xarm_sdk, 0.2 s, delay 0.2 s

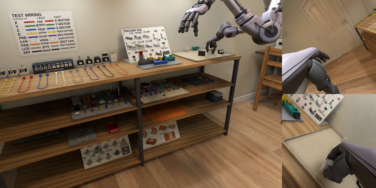R 260 -364 910, 0 0 -100, 74 -67 0, 24, tips 14 27 124, 22 66 125, 5 66 125, -11 40 61, -27 38 55. L 472 334 1141, 12 23 -97, -62 -74 -25, 96, tips 15 12 123, 26 -105 124, 5 -106 125, -16 -106 122, -40 -102 103. Base. Camera 511 1320 1236, 20 -90 -39, -98 -20 -5
right.set_servo_cartesian([260.1, -363.6, 909.9, -180.0, 0.0, 47.8])
right.set_gripper_position(214)
right.move_thumb(14.5, 26.6, 123.8)
right.move_index(22.1, 65.6, 125.0)
right.move_middle(5.0, 65.8, 124.6)
right.move_ring(-11.4, 40.1, 60.5)
right.move_little(-27.2, 37.9, 55.2)
left.set_servo_cartesian([472.4, 334.2, 1140.7, -165.5, 3.1, -39.2])
left.set_gripper_position(850)
left.move_thumb(15.0, 12.0, 123.1)
left.move_index(25.9, -105.4, 124.4)
left.move_middle(5.0, -106.2, 125.3)
left.move_ring(-16.1, -106.3, 121.7)
left.move_little(-39.7, -102.0, 103.2)
base.move(0.0, 0.0, 0.0)

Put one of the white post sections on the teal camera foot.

right.set_servo_cartesian([338.4, -337.5, 920.8, -180.0, -0.1, 65.4])
right.set_gripper_position(81)
right.move_thumb(17.9, 55.3, 113.3)
right.move_index(21.1, 50.6, 120.0)
right.move_middle(5.0, 52.6, 119.5)
right.move_ring(-11.4, 41.1, 57.0)
right.move_little(-27.2, 38.4, 53.4)
left.set_servo_cartesian([472.2, 334.1, 1140.7, -165.5, 3.1, -39.2])
